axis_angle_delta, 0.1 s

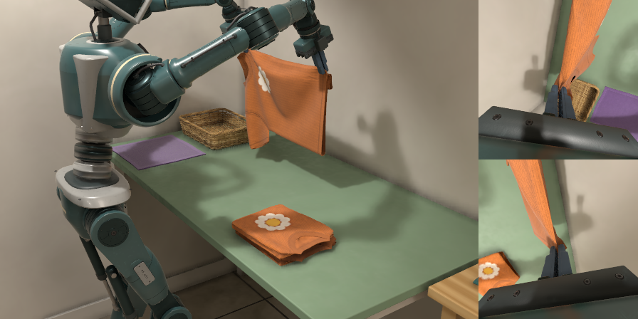R 628 -204 1206, 43 0 -90, 90 1 43, 4. L 625 220 1206, 43 1 -90, -90 -1 -43, 4. Base. Camera -486 -1524 1579, 49 79 -36, 85 -53 -1

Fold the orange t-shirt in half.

right position: -1.9 -0.1 -1.1; rotation: -0.05 1.00 0.03 1.6; gripper: 0.5
left position: -1.8 0.0 -1.0; rotation: -0.03 0.98 0.21 1.4; gripper: 0.0
base: 0.0 0.0 0.0
